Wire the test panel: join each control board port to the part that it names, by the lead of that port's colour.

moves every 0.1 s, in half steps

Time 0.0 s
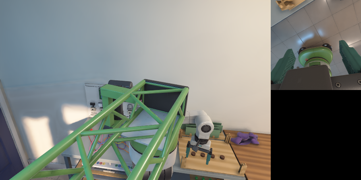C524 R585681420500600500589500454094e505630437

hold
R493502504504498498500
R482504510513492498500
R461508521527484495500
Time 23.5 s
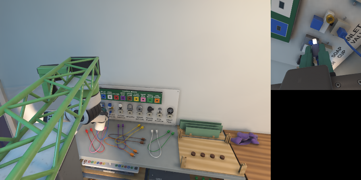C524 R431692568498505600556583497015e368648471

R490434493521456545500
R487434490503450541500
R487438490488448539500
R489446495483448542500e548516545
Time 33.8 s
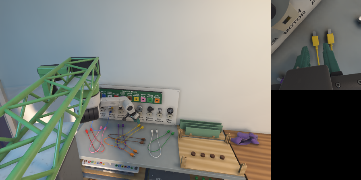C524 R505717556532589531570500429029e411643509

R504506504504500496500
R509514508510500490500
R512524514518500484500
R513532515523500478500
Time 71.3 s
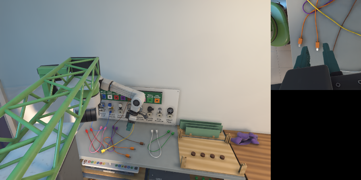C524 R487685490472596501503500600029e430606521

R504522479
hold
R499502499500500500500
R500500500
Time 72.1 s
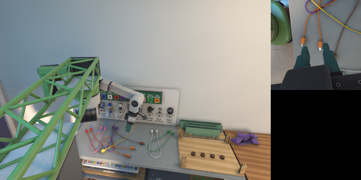C524 R485684488474597500500500600029e429607520

R414496498503472497500
R388526499501464501500e377506470
R383554499499460507500
R390574497496458510500
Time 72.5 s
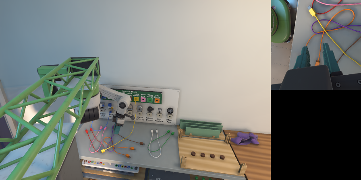C524 R465689488474596495478499597029e406608515

R397588493496458510500
R408594490496464507500e425544454
R422594489496472507500e439544459
R443576490496482504500e459540467
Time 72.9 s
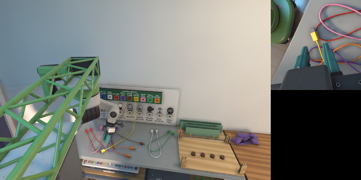C524 R444711486470594483451500587029e389618505

R467554494499492501500e478530479
R484530496
hold
hold
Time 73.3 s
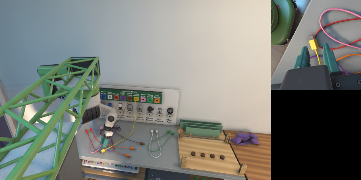C524 R441717485471594482450500586029e385622502

hold
R500500500499498501500
R500506497495496509500
R498514493488492519500
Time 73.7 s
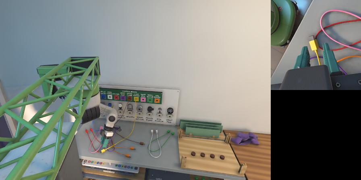C524 R441717485467592479448501585029e387623503

R498526490481488529500
R498532490476486537500
R498534493473484540500
R500532494476484535500
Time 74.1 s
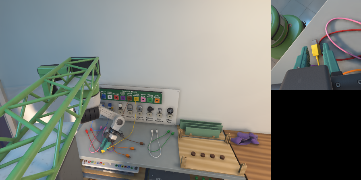C524 R440724483448575459439500579029e400633508

R498524496485492522500
R499516499495498509470
hold
R500502500
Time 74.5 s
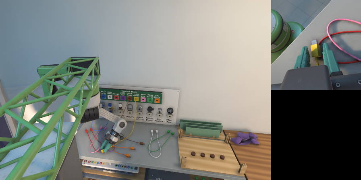C524 R440727483444570455437500577029e405639508

hold
hold
hold
hold
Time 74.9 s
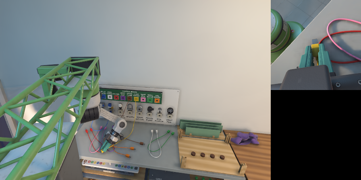C524 R440727483444570455437500578015e405639508

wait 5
R499500499
hold
hold
hold
R504482498
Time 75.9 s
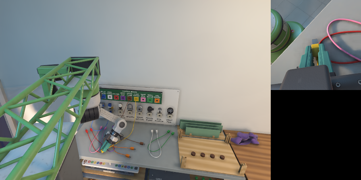C524 R440727483444570455437500578015e405639508

R514464500
R538440503e516470518
R564424505500498500500e535470524
R588424509497494503500e557480527
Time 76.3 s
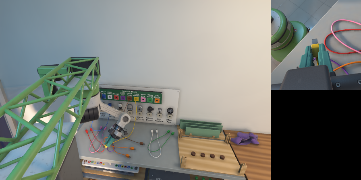C524 R447716483445570455436499577015e408633512

R597434511499492504500e571488526
R589452513521500506500e589478529
R575468513547510506500e594462528
R563480512557498507500e581462522
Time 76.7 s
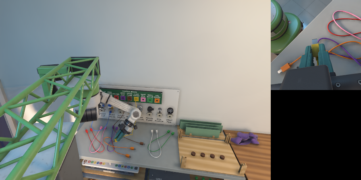C524 R468704486441575471437481576015e426628518

R557486513553476506500e560474512
R548490513544456506500e536486506
R546490513538444506500
R543494513536440506500
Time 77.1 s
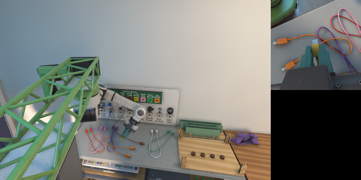C524 R478702489446581477419458541015e435624519

R544496514536440506500
R543496513536440506500
R540496513536440506500e517490502
R539500514538442506500
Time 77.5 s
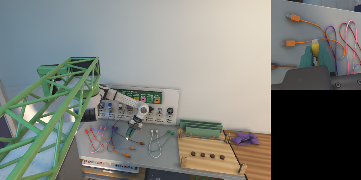C524 R486702491452584476414450498015e438624520

R539500514538442506500
R536500515538442503500
R534502516538444503500e517486502
R536502517538444500500
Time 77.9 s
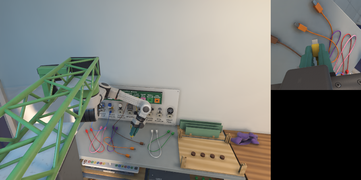C524 R495702495459589482429456444015e442622520

R533502517538444498500
R530504518538444495500
R529506519539444493500
R529506522538444489500e504488501
